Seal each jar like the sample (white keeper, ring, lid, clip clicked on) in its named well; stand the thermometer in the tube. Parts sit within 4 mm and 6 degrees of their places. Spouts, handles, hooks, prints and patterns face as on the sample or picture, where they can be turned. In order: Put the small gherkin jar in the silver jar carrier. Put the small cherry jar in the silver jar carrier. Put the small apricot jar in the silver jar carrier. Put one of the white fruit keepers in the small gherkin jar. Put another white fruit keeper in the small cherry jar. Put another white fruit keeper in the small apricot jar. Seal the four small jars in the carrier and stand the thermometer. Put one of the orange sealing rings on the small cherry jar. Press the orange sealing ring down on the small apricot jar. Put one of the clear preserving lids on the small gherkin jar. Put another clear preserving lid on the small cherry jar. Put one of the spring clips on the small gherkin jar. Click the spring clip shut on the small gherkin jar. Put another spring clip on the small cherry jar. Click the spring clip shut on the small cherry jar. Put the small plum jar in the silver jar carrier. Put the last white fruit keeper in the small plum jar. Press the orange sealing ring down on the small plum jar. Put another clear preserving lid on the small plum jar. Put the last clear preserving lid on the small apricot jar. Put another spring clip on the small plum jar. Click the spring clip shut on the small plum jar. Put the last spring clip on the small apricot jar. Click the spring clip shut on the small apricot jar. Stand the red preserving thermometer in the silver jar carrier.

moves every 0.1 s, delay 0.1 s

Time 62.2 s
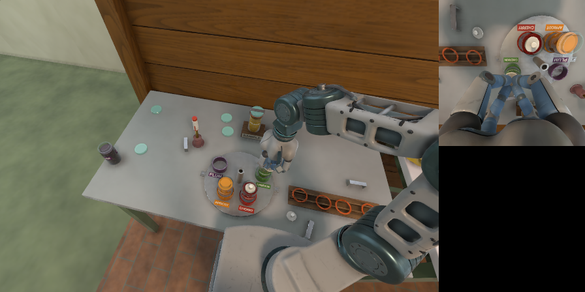C556 R538645332501600501447500585007t500487657i512500657m500512657r486500657e576549280

R448490487
R448494487e477504511
R450505487
R456516488
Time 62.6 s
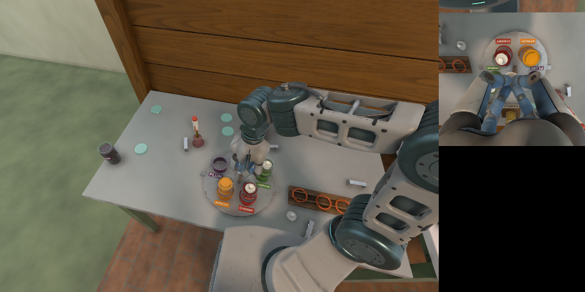C556 R516642326501600500447500585007t500487657i512500657m500512657r486500657e566551285

R471524493
R487524497
R497515499
R500505500
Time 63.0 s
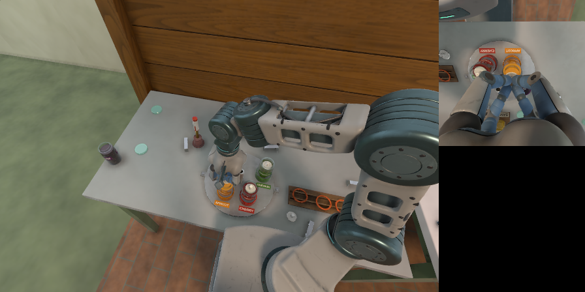C556 R506651323501600500447500585007t500487657i512500657m500512657r486500657e559553289

hold
hold
hold
hold
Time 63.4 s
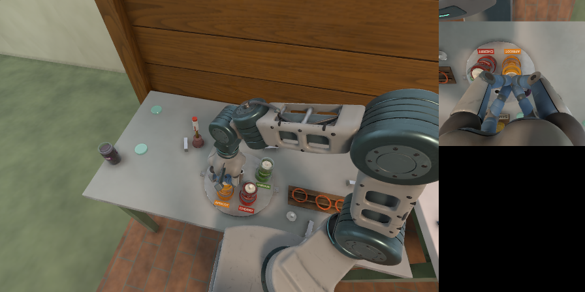C556 R505652323500600500447500585007t500487657i512500657m500512657r486500657e559553289

R500504500
R500507500
R500509500
R501509500
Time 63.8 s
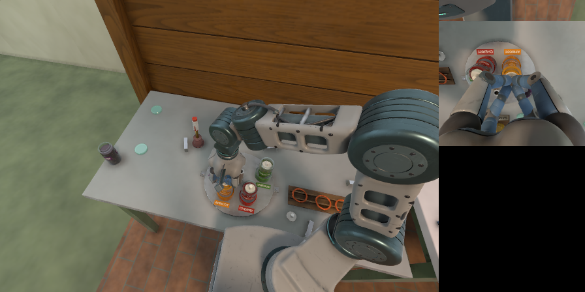C556 R506654323500600500447500585007t500487657i512500657m500512657r486500657e558553290

R500509500
R500508500
R500505500
hold
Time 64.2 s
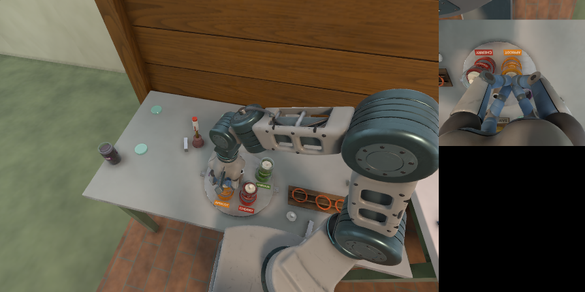C556 R506658323500600500447500585007t500487657i512500657m500512657r486500657e557554291

hold
R500500500
hold
Rt500502499i496500498m500496498r503500498
R500499500t500499500i499500500m500499500r499500500
R500498500t500498500i502500500m500502500r498500500
R500496500t500496500i504500500m500504500r496500500
R502490500t500490500i512500499m500513499r490500500
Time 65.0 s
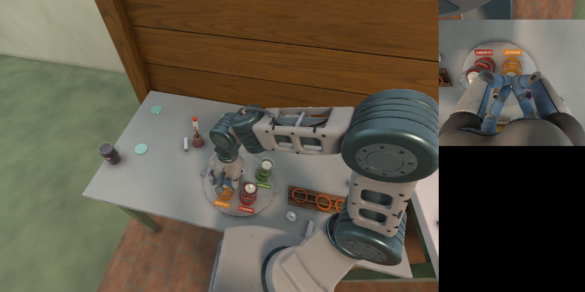C556 R506657323500600500447500585010t500485657i514500658m500514658r485500657e557554290

R504481500t500479501i523500500m500523500r478500501
R516478498500503500500t500475501i528500500m500527500r474500501
R533481495500506500500t500481500i521500500
R548489493500508500500
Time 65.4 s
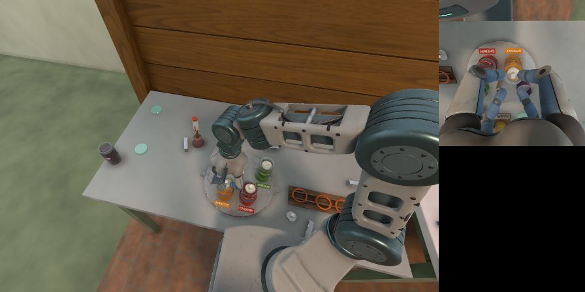C556 R510650323500600500449500586057t500461658i537500658m500537658r462500658e566551285

R554499492500509500500i504500500
R555508492499510500500
R555512492499510499500
R555512492500509499500
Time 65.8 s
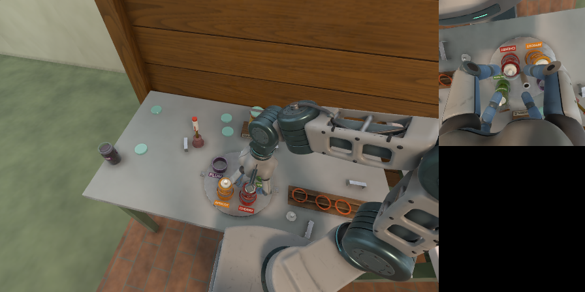C556 R533650320499600500461500592070t500456657i544500658m500544658r456500658e578548274

R555512492500509499500
R555512492500509500500
R555512492500509500500
R555512492500509499500
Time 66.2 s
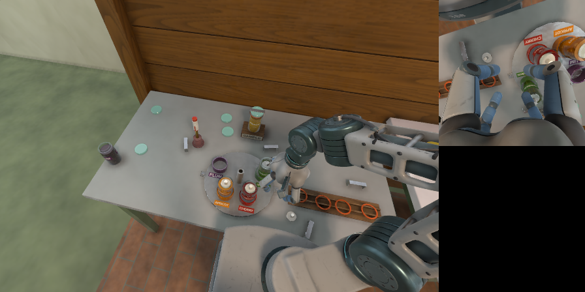C556 R556656317499600500474500597070t500455657i544500658m500544658r456500658e586548264

R555512492500510499500e503502483
R555512493500510499500e503503487
R555512491500509499500e505503493
R555513493500509499500
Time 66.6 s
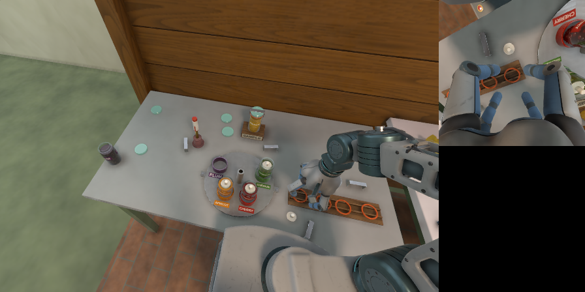C555 R580660314500600500488500599070t500455657i544500658m500544658r456500658e588548260

R555512493500510500500
R555512492500510500500
R555512492500509499500
R555512493500509499500
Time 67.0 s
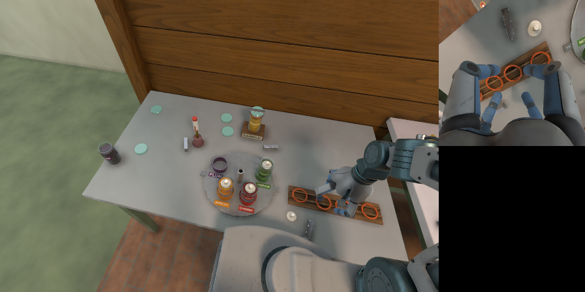C556 R603666310499600500502500600070t500455657i544500658m500544658r456500658e593550261

R555512492500509499500
R554514492500509499500
R552515493500510499500e526515508
R545516494500508499500
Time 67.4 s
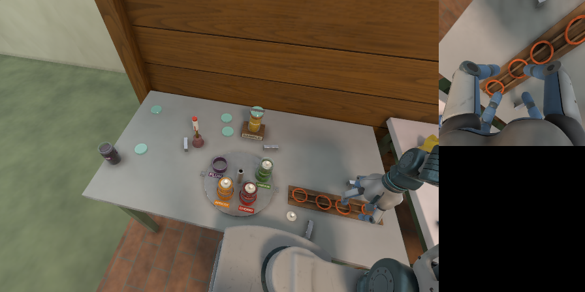C556 R624671307499600500513500599070t500455657i544500658m500544658r456500658e600553265

R533516495501506499500
R519513498
R507506499500501499500
R501501500
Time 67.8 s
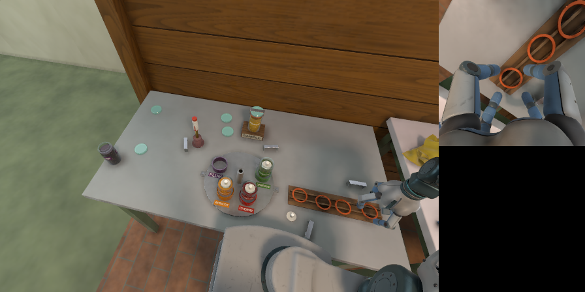C556 R639678305499600500522500598070t500455657i544500658m500544658r456500658e609558268

hold
hold
R500506502
R500512504
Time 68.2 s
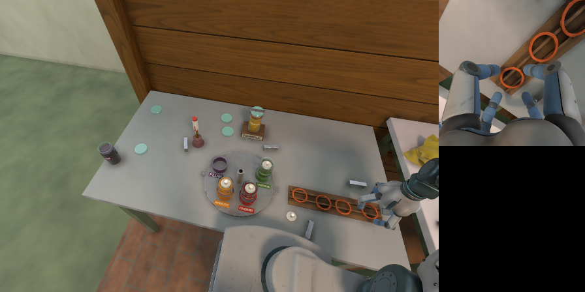C556 R639678305500600500522500598070t500455657i544500658m500544658r456500658e610559269

R500516504500501500500
R500515502
R500509500
hold
